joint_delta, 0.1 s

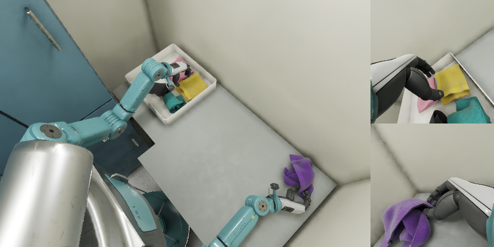R joints 25 8 -8 64 -57 -39 151, 648 -357 829, 91 8 -42, 8 -100 0, 17, tips 15 27 124, 21 61 125, 4 58 125. L joints 35 16 1 94 11 -78 6, 603 332 939, 13 2 -99, -98 -12 -14, 52, tips 15 -13 124, 21 -80 125, 4 -80 125. Torso joints 333. Base. Camera 258 -181 1744, 23 37 -90, 76 -64 -7

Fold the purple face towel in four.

R500500500500500500500492t500504500i500495500m500495500 L500500500500500500500499t500500500i500499500m500499500
